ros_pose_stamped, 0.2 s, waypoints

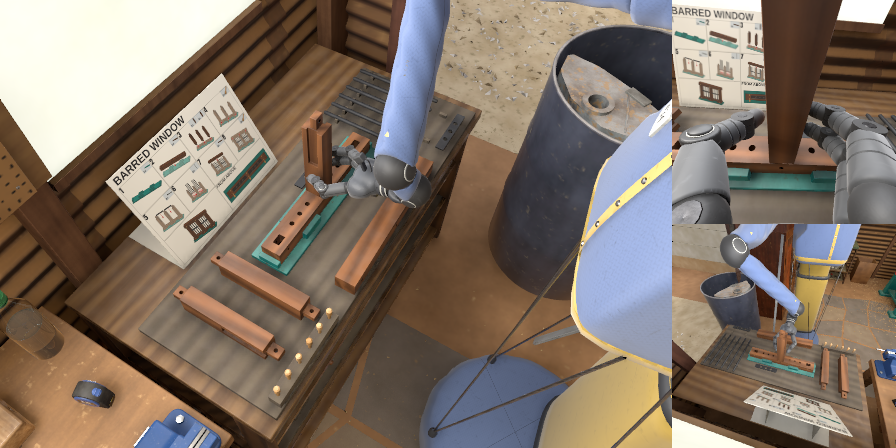R 732 -187 169, 93 -14 -34, -14 -99 1, 54, tips 0 -37 176, 15 39 178, -15 39 178. Base. Camera 345 605 1239, 22 -51 -83, -91 -41 0
pose: {position: {x: 0.7318, y: -0.1873, z: 0.1688}, orientation: {x: 0.816, y: -0.057, z: 0.574, w: 0.045}}
gripper: {position: 0.0537}
thumb: {thumb_x: 0.0000, thumb_y: -0.0375, thumb_z: 0.1763}
index: {index_x: 0.0152, index_y: 0.0387, index_z: 0.1779}
middle: {middle_x: -0.0152, middle_y: 0.0387, middle_z: 0.1781}
base: {forward: 0.0000, left: 0.0000, turn_left: 0.000}

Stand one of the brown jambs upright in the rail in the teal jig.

pose: {position: {x: 0.7316, y: -0.1873, z: 0.1691}, orientation: {x: 0.816, y: -0.057, z: 0.574, w: 0.045}}
gripper: {position: 0.0598}
thumb: {thumb_x: 0.0000, thumb_y: -0.0416, thumb_z: 0.1762}
index: {index_x: 0.0152, index_y: 0.0402, index_z: 0.1779}
middle: {middle_x: -0.0152, middle_y: 0.0401, middle_z: 0.1781}
